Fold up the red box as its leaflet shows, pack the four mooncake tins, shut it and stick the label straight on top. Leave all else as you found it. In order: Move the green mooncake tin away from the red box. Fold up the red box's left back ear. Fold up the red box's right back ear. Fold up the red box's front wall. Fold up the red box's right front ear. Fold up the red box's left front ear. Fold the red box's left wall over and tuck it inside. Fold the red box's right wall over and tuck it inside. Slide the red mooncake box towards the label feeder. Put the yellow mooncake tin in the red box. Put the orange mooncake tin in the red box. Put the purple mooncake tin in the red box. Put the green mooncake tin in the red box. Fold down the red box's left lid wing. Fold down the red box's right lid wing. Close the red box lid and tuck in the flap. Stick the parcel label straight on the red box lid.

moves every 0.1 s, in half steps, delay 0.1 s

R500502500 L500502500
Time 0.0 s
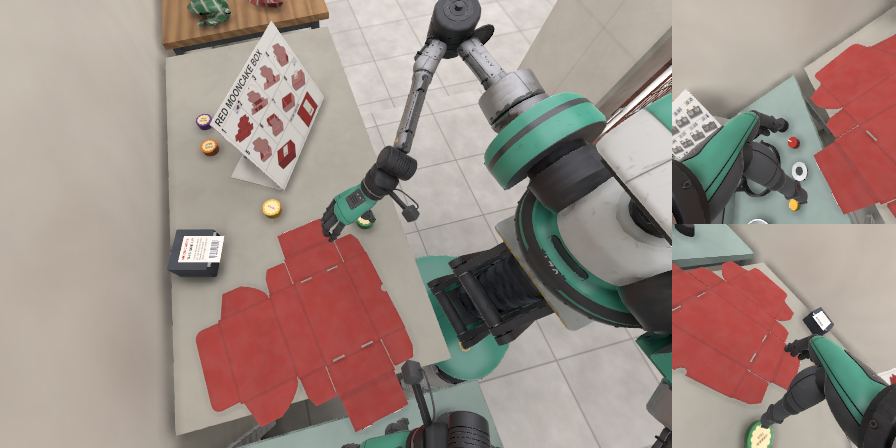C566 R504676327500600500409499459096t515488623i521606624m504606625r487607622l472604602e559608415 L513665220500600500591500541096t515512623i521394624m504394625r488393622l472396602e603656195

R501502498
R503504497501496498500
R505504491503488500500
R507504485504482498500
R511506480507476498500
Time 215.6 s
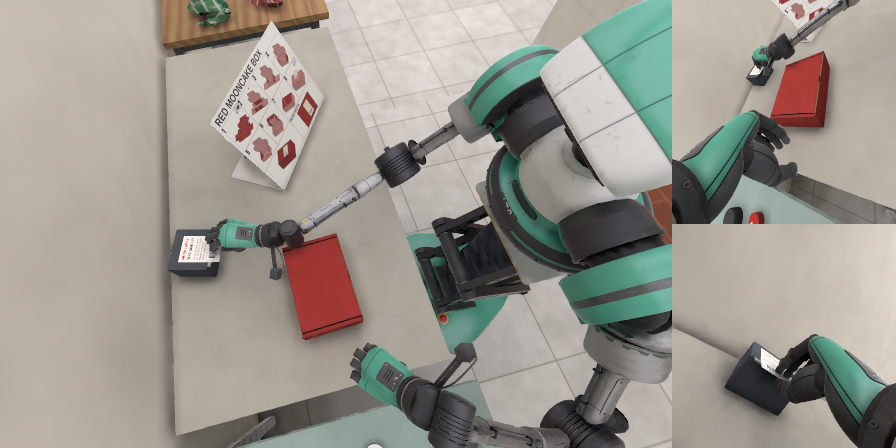C566 R413692322429571502429429501005t515538624i521557626m504559625r487555622l472554609e535669369 L518675251500600499581499441030t515476625i521431625m504431625r488430621l473428609e605670219

R497466500
R497442500i500492497r501496499
R500428500r500498499
R503428500
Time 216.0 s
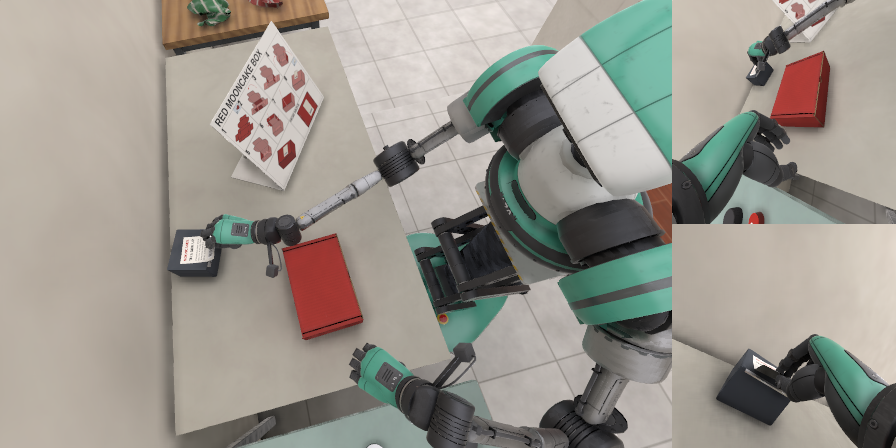C566 R412684322430571501429430501000t515543622i521554625m504557624r488551621l472554609e535669370 L518675251501600499581499441030t515475625i521431625m504431625r488430621l473428609e605670220

R503428500m500498499e488490511
R518432494e486490530
R545440485499494502500e491496552
R577460478498490499500t500504499e510516557
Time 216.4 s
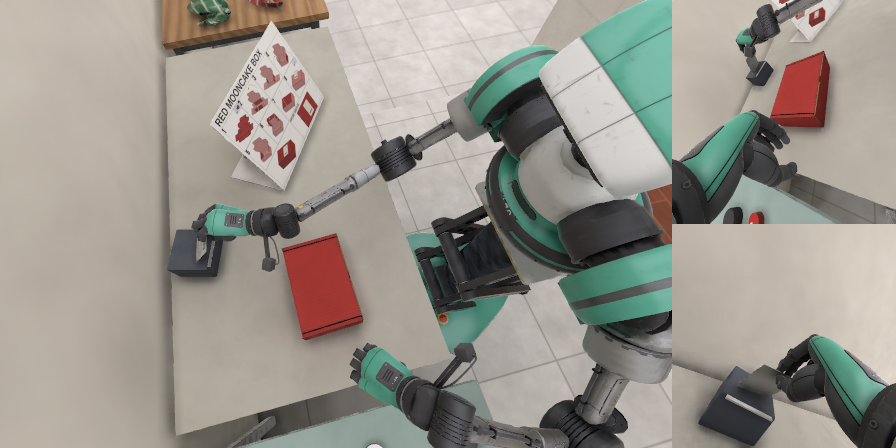C566 R415670321429571501429429501000t515543622i521553625m504557624r487551621l472554609e533668373 L518675251500600499581499441030t515475625i521431625m504431625r488430621l473428609e605670219

R604482471498486499500e534540543
R619500465500486500500
R621504465500486500500
R620504466500486500500
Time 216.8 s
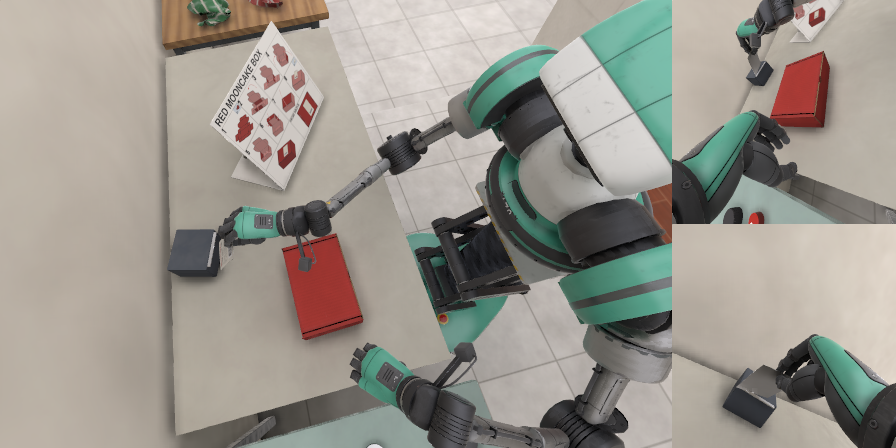C566 R436666315429571494430429494000t515543623i521553625m504557624r487551621l472554609e538674382 L518675251500600499581499441030t515475625i521431625m504431625r488430621l473428609e605670219

R620504466500484500500
R621502465500484500500
R620502464500486500500e539526516
R620502464500486500500m500497499e537522512
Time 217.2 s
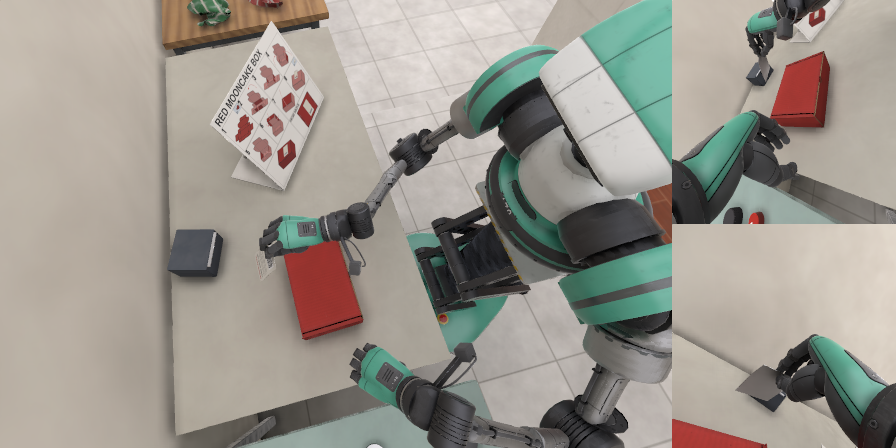C566 R460666307430571487431429487000t515543623i521553625m504557624r487551621l472554609e548682387 L518675251500600499581499441030t515476625i521431625m504431625r488430621l473428609e605670219

R620504464498486499500e538520510
R595502472498488499500
R551502485
hold
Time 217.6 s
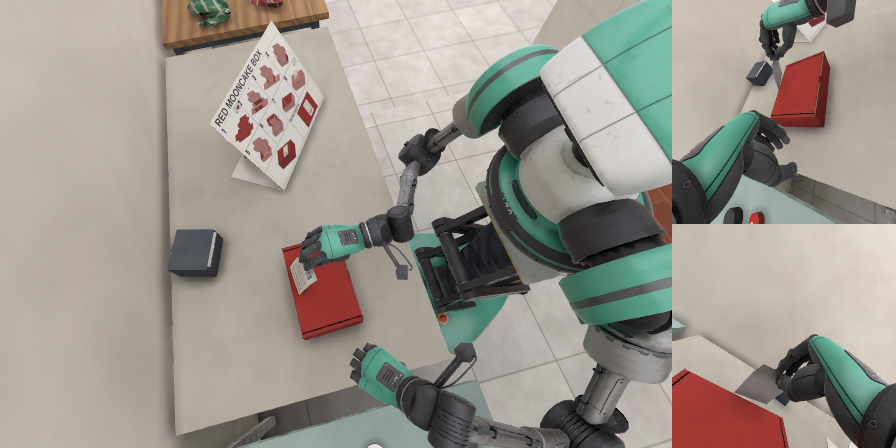C566 R481666301432571481432429481000t515542623i521553625m504556624r487551621l472554609e555686389 L518675251500600499581499441030t515476625i521431625m504431625r488430621l473428609e605669219

R500504500
hold
R499504502500502500500t500504499m501497498
R497508503498512499500
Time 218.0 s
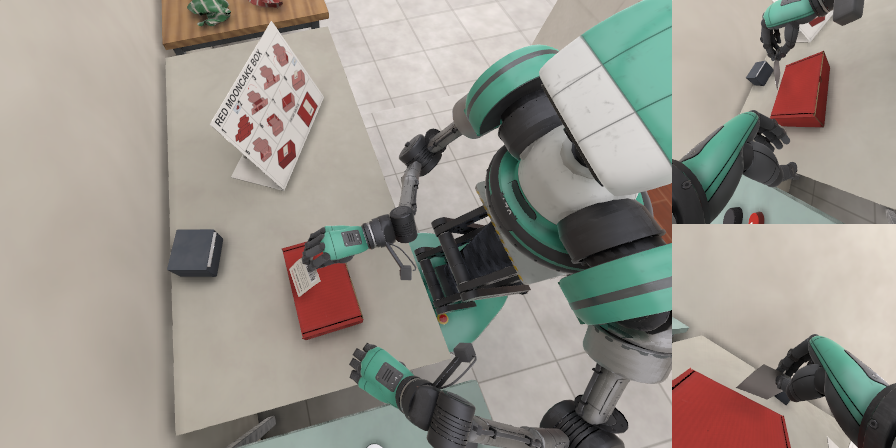C566 R482666301432571481432429481000t515542623i521553625m504556624r487551621l472554609e556687389 L518675251500600499581499441030t515476625i521431625m504431625r488430621l473428609e605669220

R497514503497522497500
R500524503496518499500
R503532503
R512538504500502500500
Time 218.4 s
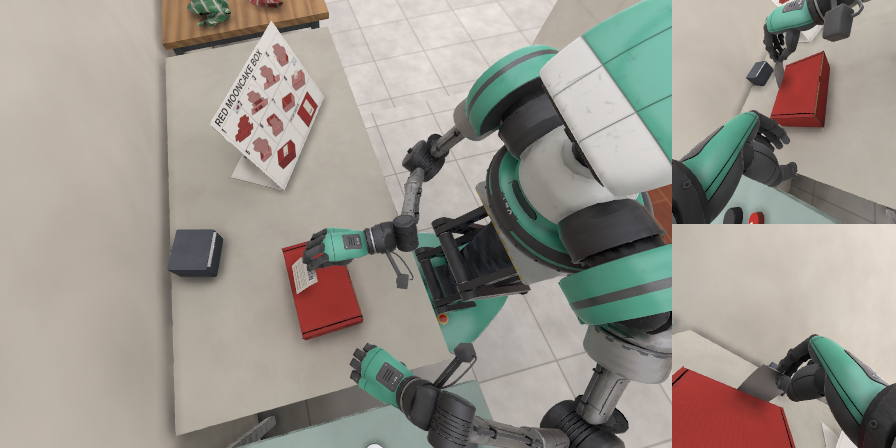C566 R482670302431571487430430490000t515542623i521553624m505555624r487551621l472554609e558688385 L518675251500600499581499441030t515475625i521431625m504431625r488430621l473428609e605669220

R522540508
R532540508
R534540509
R534540509
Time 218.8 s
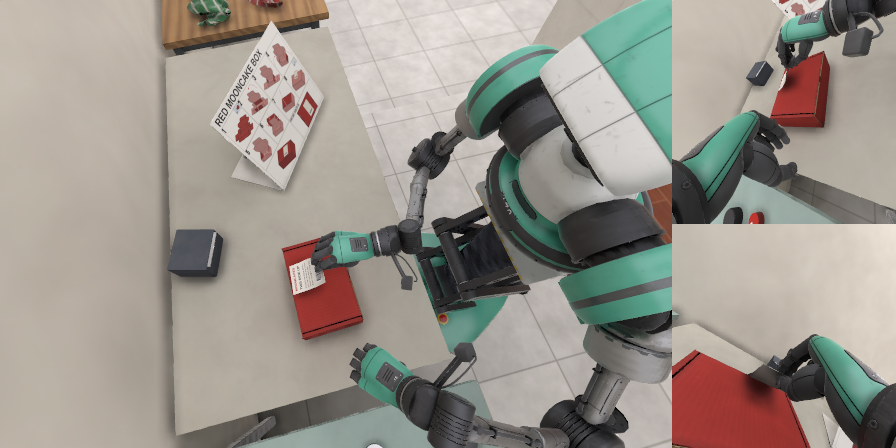C566 R486677303431571487429430490000t515542623i521553624m505555623r487551621l472554609e563690388 L518675251500600499581499441030t515475625i521431625m504431625r488430621l473428609e605669220

R529544508e519504524
R525548507
R519548505t501503499i499497499
R512534504t500501500i500499500m500499500
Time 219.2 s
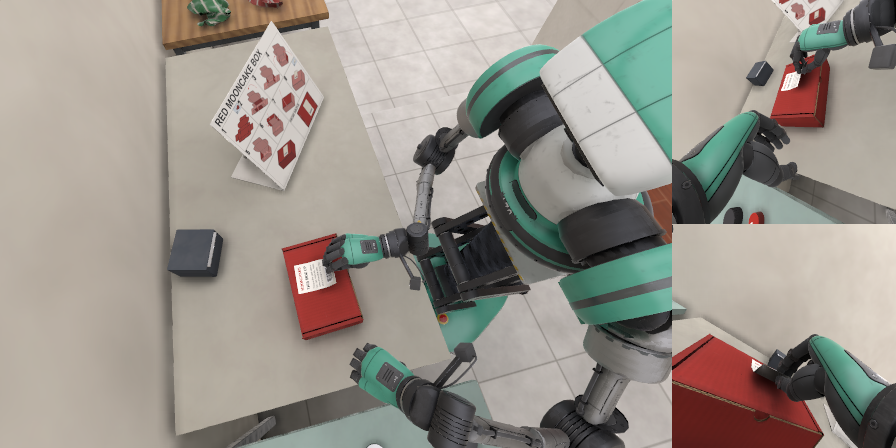C566 R492686305431571487429430490000t515542623i521553624m505555623r487551621l472554609e567691393 L518675251500600499581499441030t515475625i521431625m504431625r488430621l473428609e605669220

Rt500499500i500501500m500501500l500501500
Rt500499500i500501500m500502500r500501500l500502500
Rt500499500i500502500m500503500r500502500l500503500
Rt500498500i500503500m500503500r500503500l500503500
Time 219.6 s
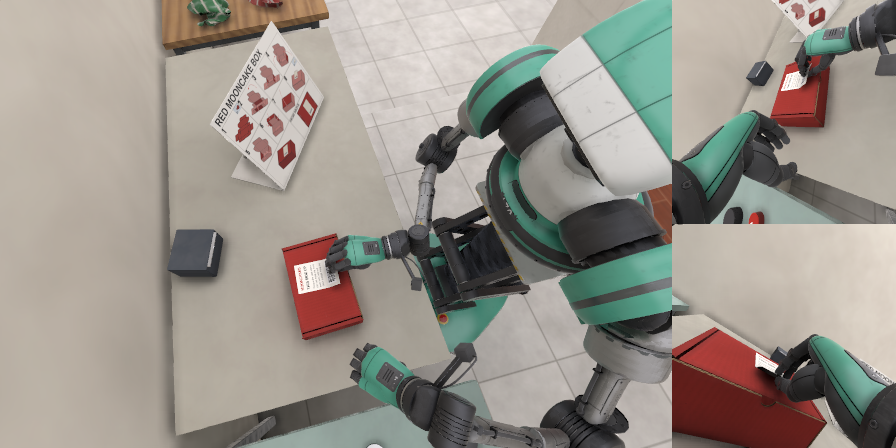C566 R493688305431571487429430490000t515540624i521554625m505556623r487553621l472555609e569691394 L518675251500600499581499441030t515475625i521431625m504431625r488430621l473428609e606669220

Rt500494500i500506500m500505501r500505500l500506500
Rt500491500i500506500r500509500l500507500
Rt500491500l500507500
Rt501491501i500503501m500502501
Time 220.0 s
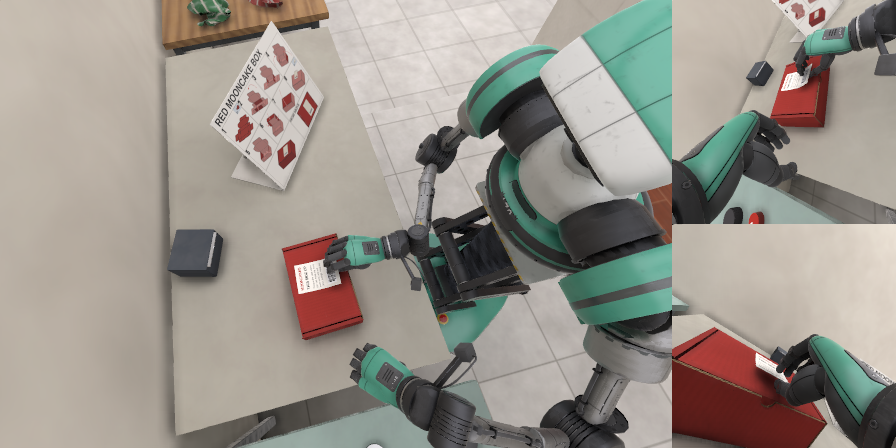C566 R493688305431571487429430490011t514535623i521560625m505561624r487560621l473562609e569691394 L518675251500600499581499441030t515475625i521431625m504431625r488430621l473428609e605669220

R501504498501498498500t501490502i500503501m500502501r500503500l500504500
R498504499504496485500t501490502l500502500
R493502499507494472500t501491501
R490500500509492466500t501492501
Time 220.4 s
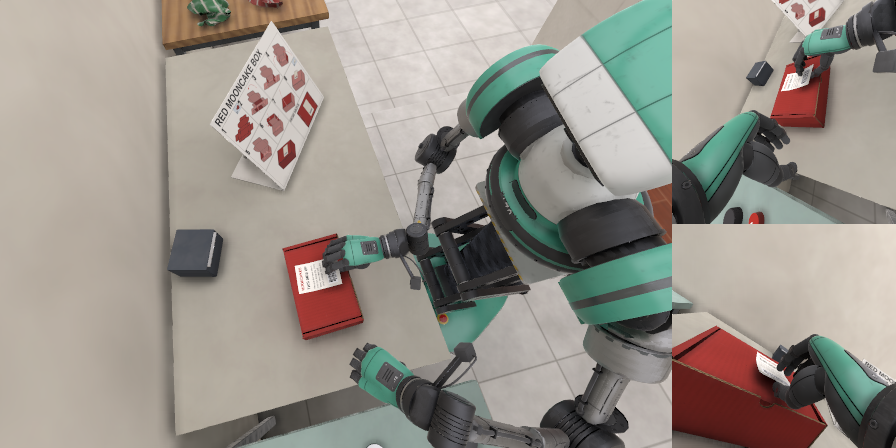C566 R492688305436575487426434488018t515531624i521563626m504563625r487565621l473566609e569691394 L518675251500600499581499441030t515476625i521431625m504431625r488430621l473428609e605669220

R490502500511490465500t500492502
R491504498511490465500t500493502e465492479
R491504498509490464500m500501500l500501500
R491506498510494462500t499494501
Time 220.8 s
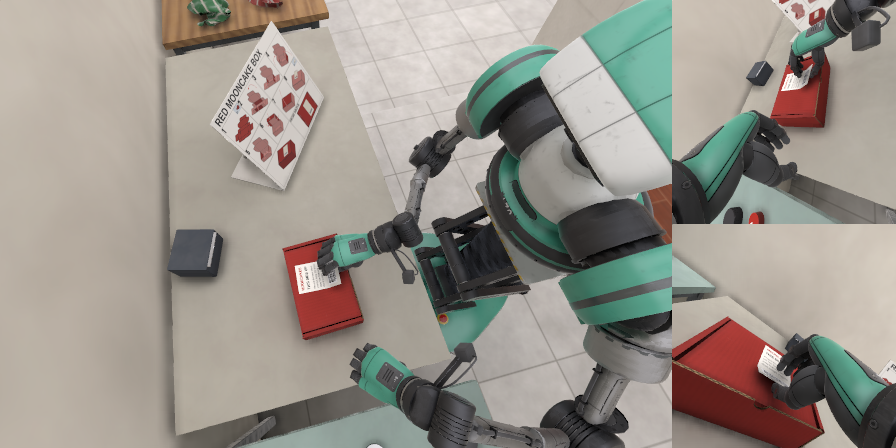C566 R491689305456589489413455479019t516529624i521564626m504563625r487565621l473566609e564690390 L518675251500600499581499441030t515475625i521431625m504431625r488430621l473428609e605669219

R491508498510496462500e456482469
R493508497512498463500e444472477
R491510498511498465500e440466482
R491510498511500465500t499496501e444466480
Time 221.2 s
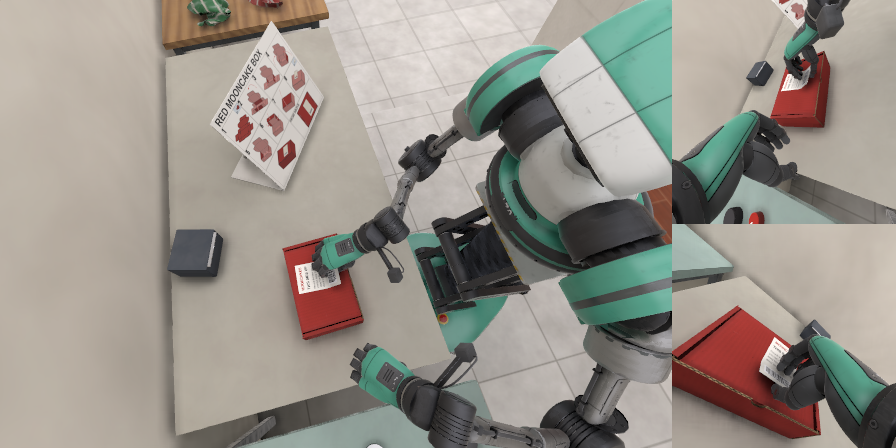C566 R491690304481598495406481474022t516527624i521564626m504564625r487565621l473567609e555687384 L518675251500600499581499441030t515475625i521431625m504431625r488430621l473428609e605670219

R490510500509500464500e447464480
R490512500510500462500t499498501e447462480
R490512500511500465500t499498500i500504500m500503500r501503500l500502500e453462482
R497514500508502478500i500505500e468474495
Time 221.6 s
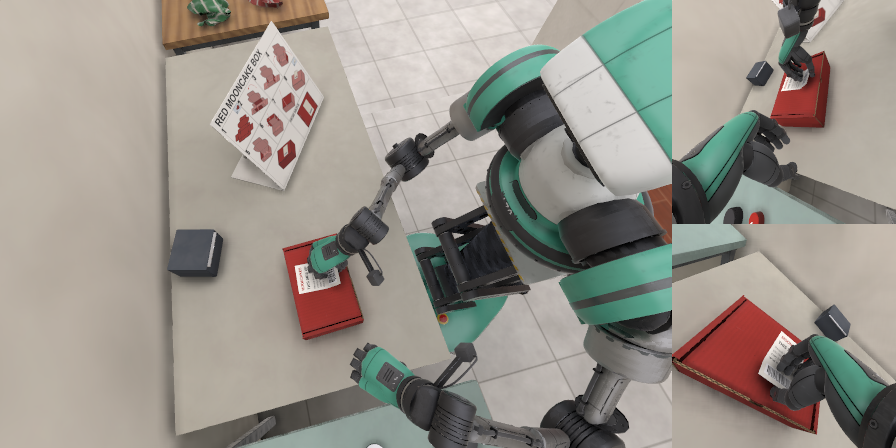C566 R490690304506600502404507473025t515523625i521563625m504564625r487565621l473567609e544679380 L518675251500600499581499441030t515475625i521431625m504431625r488430621l473428609e605669219

R503514503i500506500l500503500e485488509
R509514505500500500500t499498500i500509501m499505501r500503500l500504500
R509514505i500510502m499506501
R509514505500500503500t499495500i500512502m499508501r500505500l500504500
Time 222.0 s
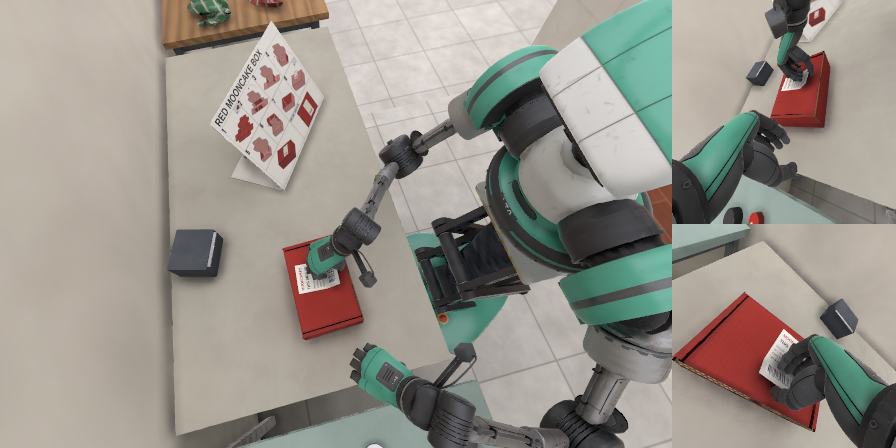C566 R490690304512599503405512473029t515524625i521566624m504568625r488569621l473571609e539675380 L518675251500600499581499441030t515475625i521431625m504431625r488430621l473428609e605670219

R507514503t501499499r500502500l500502500
R507516503t501497500i500513501m500509501r500505500l500505500
R505516504502502501500t501499500m500506501r500502500l500502500
R505516504t500496500i500515500m500509500r500506500l500505500
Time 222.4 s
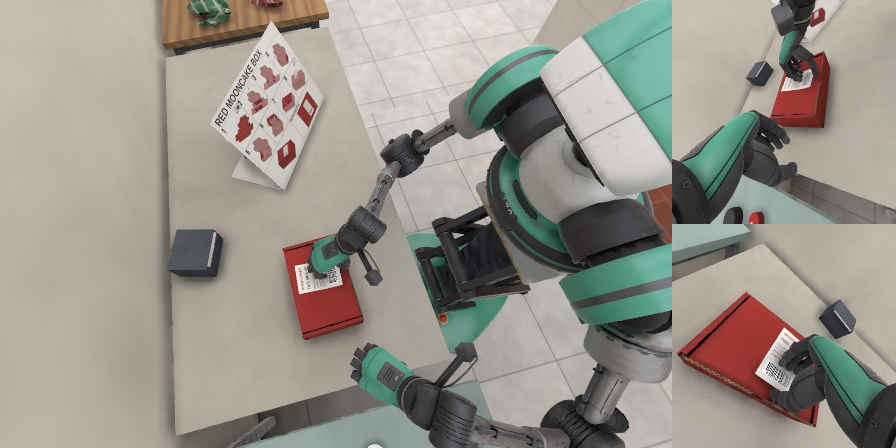C566 R492690304510599503404510473038t515520625i521573625m504574625r488573621l473576609e540676381 L518675251500600499581499441030t515475625i521431625m504431625r488430621l473428609e605670219

R505516504502500501500t500498500i500513501m500507501r500503500l500502500
R505516504500500500500t500495500i499516500m500510500r500506500l500506500
R505516504500500500500t500497500m500507501r500502500l500503500
R505516504502502501500t500494499i500517499m501510500r500505500l500506500
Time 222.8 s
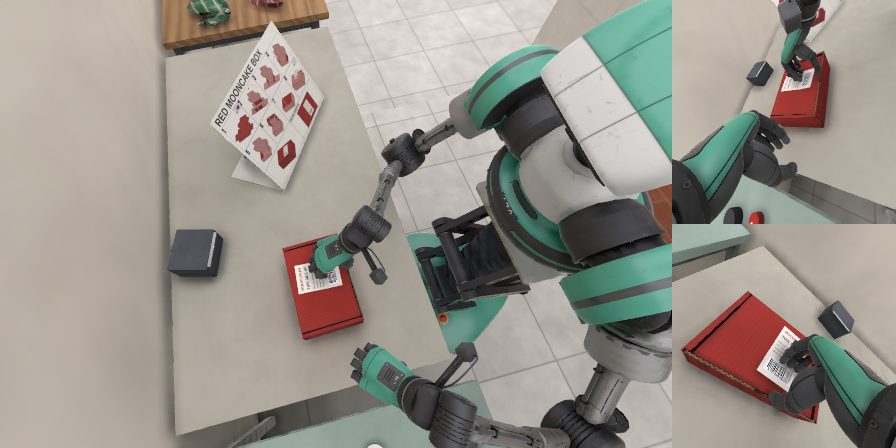C566 R494690305508600502404508473049t515516625i521579625m504581625r488579621l473580609e541677383 L518674251500600499581499441030t515475625i521431625m504431625r488430621l473428609e605670219

R502516504502502501500t500496500
Ri500513500
Ri500509500m500504501
Ri500507500m500502501
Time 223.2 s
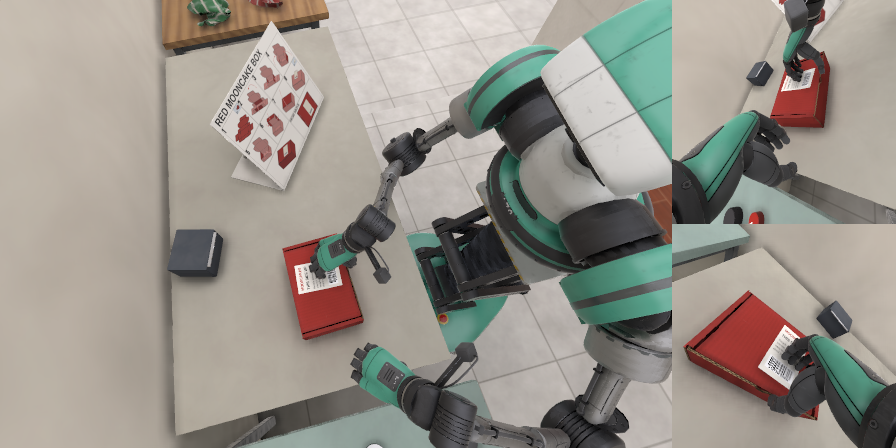C566 R495690305506600502404506473061t515512625i521587625m505587624r488582621l473585609e542678384 L518674251500600499581499441030t515475625i521431625m504431625r488430621l473428609e605670219

Ri500506500
Ri500504501m499500502
Ri501503501m499499502
Ri501503501m499498502
R496504502501500498500t500492499i501511499m499507500r500509500l500507499
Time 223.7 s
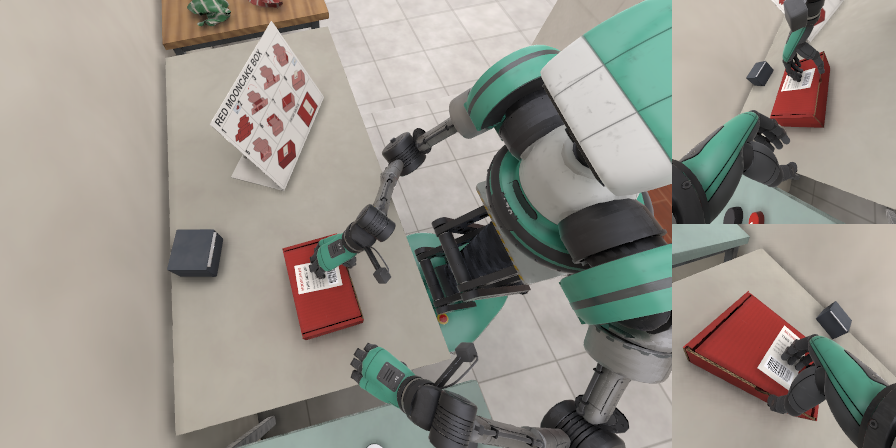C566 R494689305506600502404506473060t515512625i521587626m504586626r488582621l473585609e542678384 L518674251500600499581499441030t515475625i521431625m504431625r488430621l473428609e605670219

R493482502500502500500t500491500i501513499m499509500
R476472498499502504500m499510500
R452478486497502510500i500498500m500502499l500502500
R441500483497500513500i499493501m500498500
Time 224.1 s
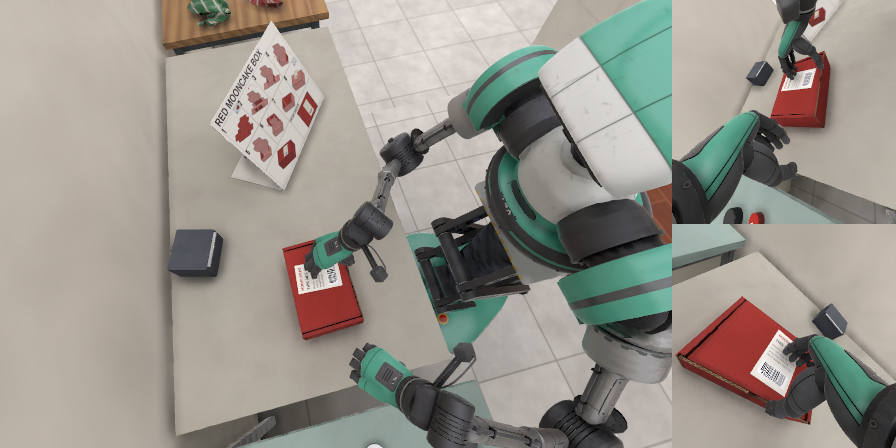C566 R491686305504600501404504473079t515503625i522599625m503594626r488591621l473592608e540677383 L518675251500600499581499441030t515475625i521431625m504431625r488430621l473428609e605670219

R450520485497500510500m501497500
R468532492497500507500i500496500
R485538496m500499500
R497532500
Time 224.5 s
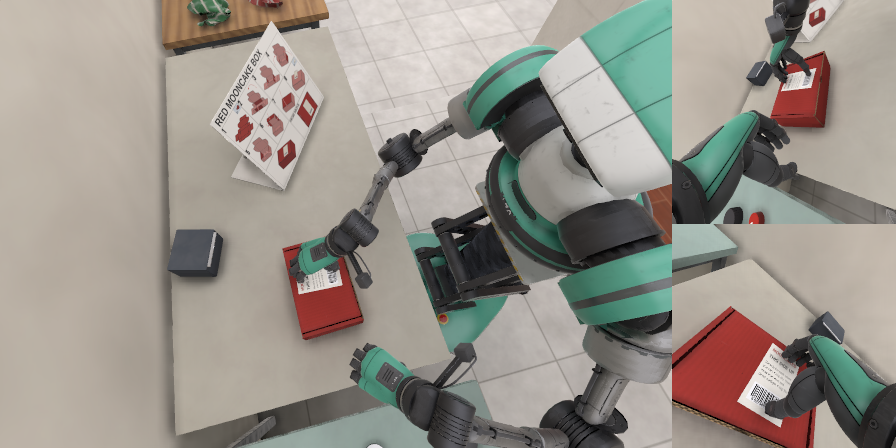C566 R482689302498600499404498473074t515503625i521591626m504592626r488591621l473591608e539675381 L518675251500600499581499441030t515475625i521431625m504431625r488430621l473428609e605670219

hold
hold
hold
hold
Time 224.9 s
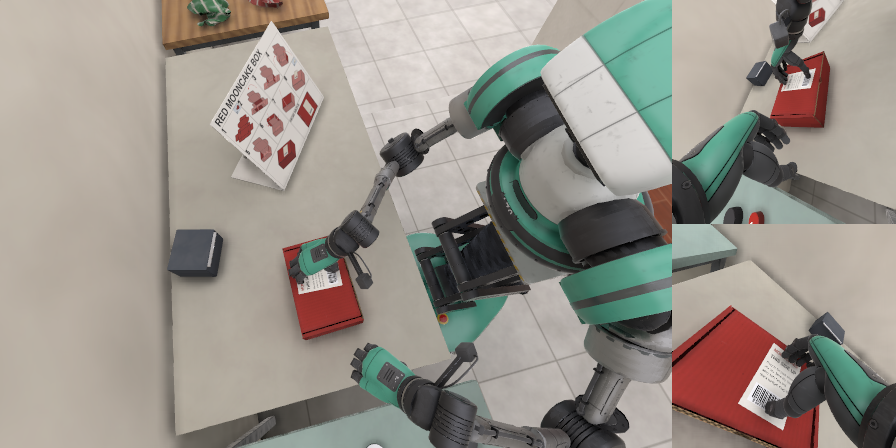C566 R482690302496600499404496473073t514503625i521591625m504591625r488591621l473591608e540676382 L518675251500600499581499441030t515476625i521431625m504431625r488430621l473428609e605670219

Rt501500500
hold
R500514503t501500499
R500488503503500497500
R501458506504500495500m501500501
R502436523501496496500e477476507
R509434543500490497500t500500501
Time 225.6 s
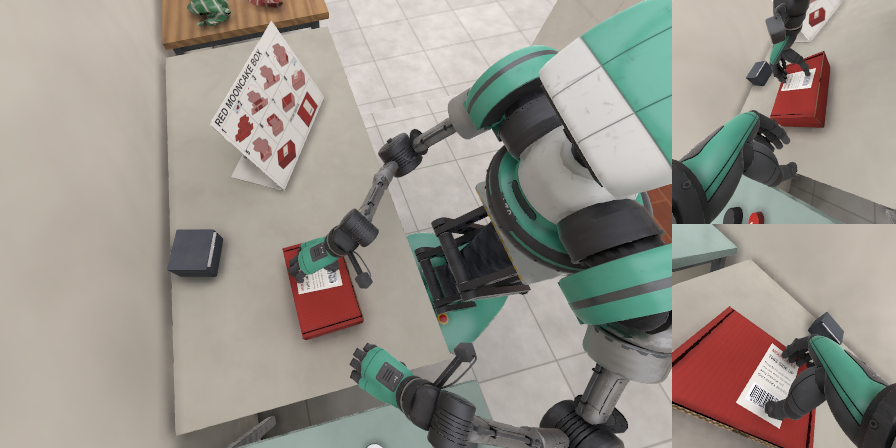C566 R482687303497600500404498473073t515503624i521591625m504591626r488591621l473591608e538675381 L518675251500600499581499441030t515475625i521431625m504431625r488430621l473428609e605670219

R513448573501484498500m499500500
R515462589501482498500m499500500
R516472598500480497500
R517474599500480497500
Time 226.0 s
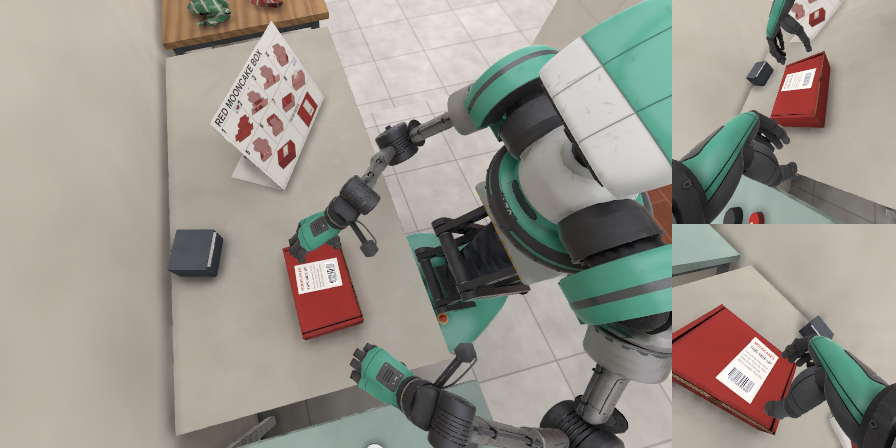C566 R484675315498600500407499464073t515503625i521591625m504591626r488591621l473591608e537672391 L518675251500600499581499441030t515476625i521431625m504431625r488430621l473428609e605670219

R517474599501478496500
R516472601503478497500
R516472601501480498500
R517472599501480498500
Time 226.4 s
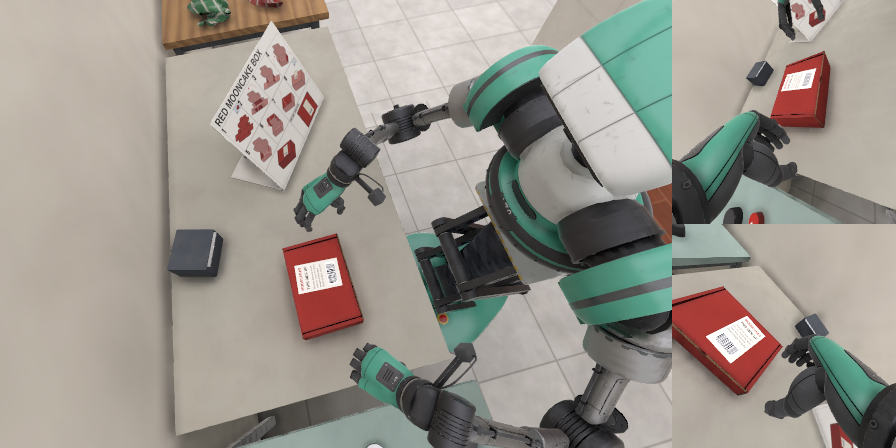C566 R487669335500600500413500451073t515503625i521591625m504591626r488591621l473591608e542671408 L518675251500600499581499441030t515476625i521431625m504431625r488430621l473428609e605670219

R517474599500480497500
R515474592500480497500
R510484560501486498500
R504494524501494498500
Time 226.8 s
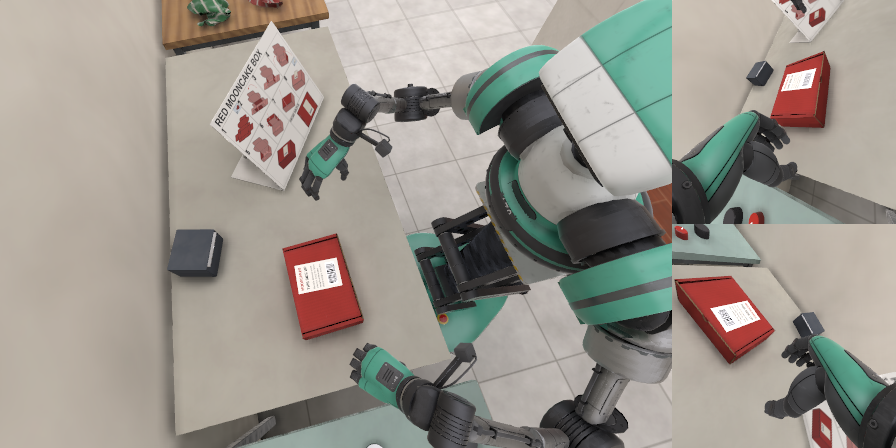C566 R491664354500600500421500439073t515503625i521591625m504591626r488591621l473591608e550668422 L518675251500600499581499441030t515476625i521431625m504431625r488430621l473428609e605670219

hold
R498504499
hold
hold
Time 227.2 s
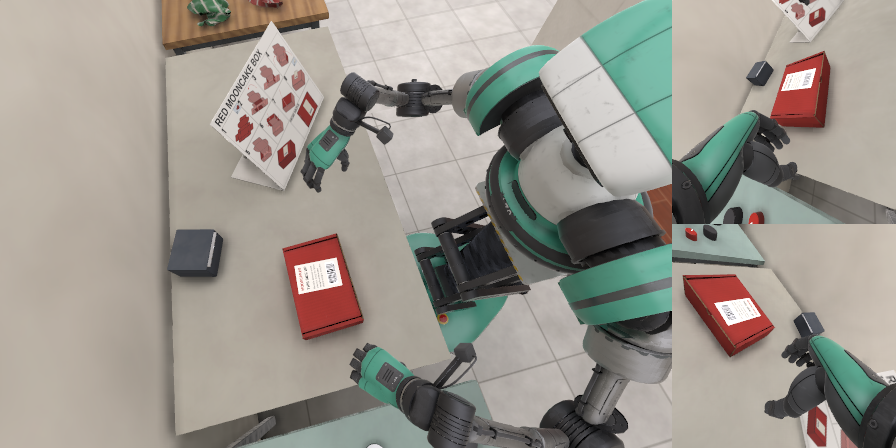C566 R491663357501600501422501437073t515503625i521591625m504591626r488591621l473591608e551668424 L518675251500600499581499441030t515476625i521431625m504431625r488430621l473428609e605670219

hold
hold
hold
hold
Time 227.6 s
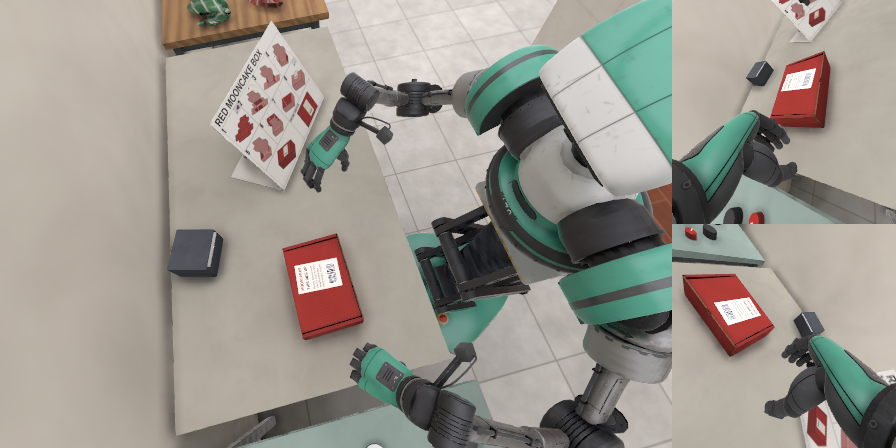C566 R492663358501600501422501437073t515503625i521591625m504591626r488591621l473591608e551668424 L518675251500600499581499441030t515476625i521431625m504431625r488430621l473428609e605670219

hold
hold
hold
hold
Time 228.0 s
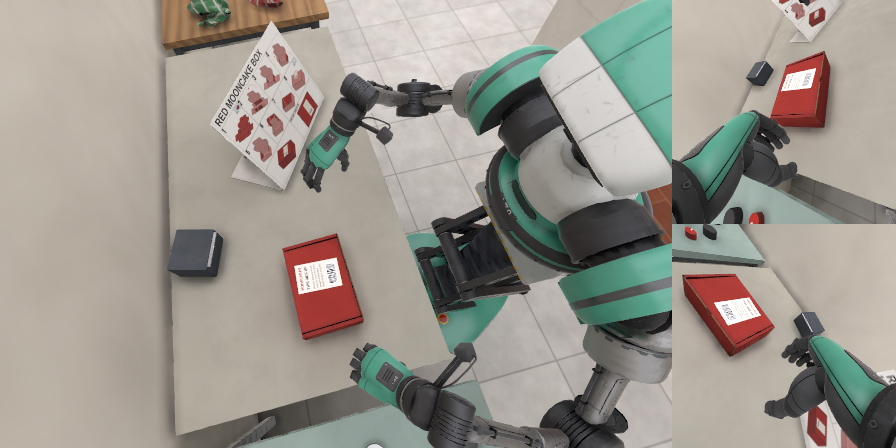C566 R491663358501600501422501437073t515503625i521591625m504591626r488591621l473591608e551668424 L518675251500600499581499441030t515475625i521431625m504431625r488430621l473428609e605670219

done
